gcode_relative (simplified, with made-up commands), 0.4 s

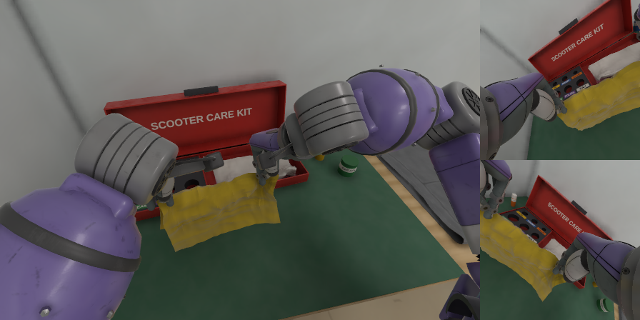R 509 -85 200, 0 0 -100, 97 -25 0, 0, tips 11 51 118, 20 40 122, 2 59 125, -13 47 122. L 578 91 199, 0 0 -100, -97 25 0, 0, tips 12 -53 118, 20 -43 123, 5 -58 127, -12 -47 121. Base. Camera 286 158 550, 57 -47 -68, -63 -78 0

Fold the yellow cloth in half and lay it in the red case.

T1 G91 G1 X-13.4 Y-52.2 Z2.6
T2 G91 G1 X-13.8 Y-52.5 Z1.8 A0.2 B0.1 C0.2 S0.0
